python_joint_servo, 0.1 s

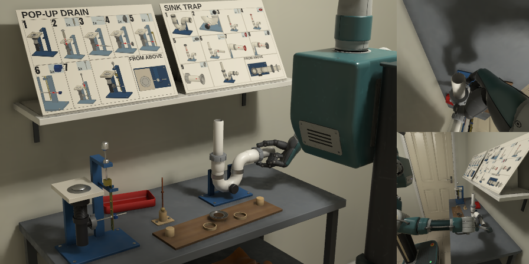R joints 19 46 -15 68 98 -59 106, 606 -317 131, 64 77 0, -1 0 -100, 32, tips 15 15 124, 14 78 125, 7 45 63, -10 42 56, -22 41 51. Torso joints 771. Base. Camera -657 998 757, 74 -61 -29, -64 -77 0
arm.servo_j([0.327, 0.800, -0.255, 1.188, 1.718, -1.037, 1.856])
arm.gripper.move(0.032)
arm.move_thumb(0.015, 0.015, 0.124)
arm.move_index(0.014, 0.078, 0.125)
arm.move_middle(0.007, 0.045, 0.063)
arm.move_ring(-0.010, 0.042, 0.056)
arm.move_little(-0.022, 0.041, 0.051)
torso.move(0.771)
base.move(0.000, 0.000, 0.000)

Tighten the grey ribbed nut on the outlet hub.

arm.servo_j([0.332, 0.797, -0.257, 1.184, 1.716, -1.038, 1.856])
arm.gripper.move(0.016)
arm.move_thumb(0.017, 0.041, 0.119)
arm.move_index(0.018, 0.051, 0.119)
arm.move_middle(0.007, 0.045, 0.062)
arm.move_ring(-0.011, 0.044, 0.055)
arm.move_little(-0.021, 0.040, 0.052)
